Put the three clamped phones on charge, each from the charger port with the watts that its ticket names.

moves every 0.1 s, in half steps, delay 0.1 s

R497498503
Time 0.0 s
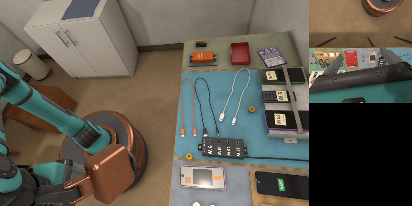C557 R433602254500600500493500600110

R499498504
R505502507499502501500
R519508517497506503500
R539514532498512506460
R567524554495522509460
R596536575492532512460
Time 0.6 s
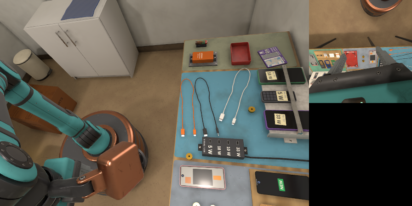C557 R437604256498600499497501600079

R620548591485544514460
R633558600480554514466
R634564603474562511500
R631568603469566510500
R628574597465568506500
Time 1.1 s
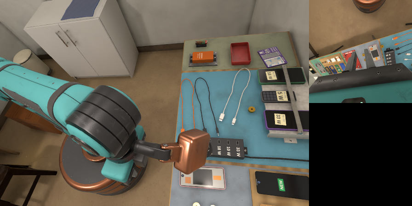C557 R459614272487599491526512596024

R626578596462570504500
R623580593459570498500
R622582592457568494500
R620584591454566489500
R620584591452566484500
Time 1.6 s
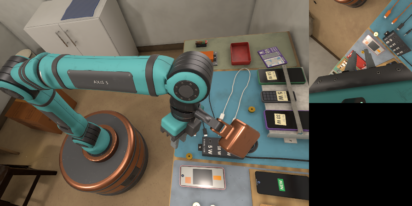C557 R488632293475593472570537562024

R619586592451564480500
R617586591452562476500
R619588589452558473500
R619590589453556469500
R617590588453552466500
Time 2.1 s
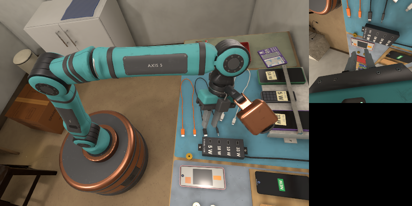C557 R513650311472584454592537511024

R614588585455548463500
R607584579460542464500
R598582571465536467500
R580576558473528473500
R558566541479522479500
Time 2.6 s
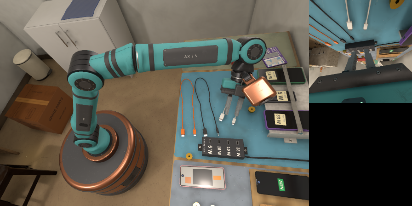C557 R536668328474574439596512474024

R535550523485516484500
R518534510490512491500
R506520502494506495500
hold
hold
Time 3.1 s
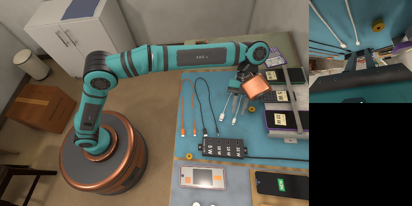C557 R542677332474571434593500464024

hold
hold
hold
hold
R499496499
hold
hold
R497496500
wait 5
R496502496500502500500
R493508493
R487524488
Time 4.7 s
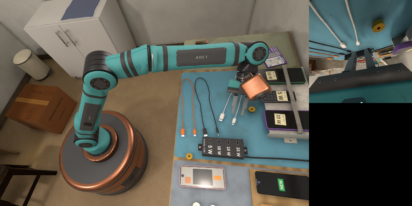C557 R542677332474571434593500464024

R484534485500502500500
R485540484
R489536488
R494526492501502499500
R496516496
